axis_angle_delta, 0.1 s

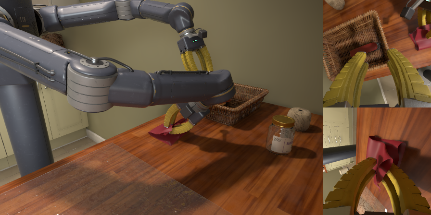R 595 -285 31, -48 47 -74, 53 -52 -67, 4. L 748 -141 177, 29 -34 -90, -90 -41 -13, 46. Camera 458 -991 397, 14 92 -38, 99 -15 -1

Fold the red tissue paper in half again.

right position: 0.0 0.0 -0.1; rotation: -0.77 -0.58 0.27 0.3; gripper: 2.0
left position: 0.0 0.0 0.0; gripper: 4.5
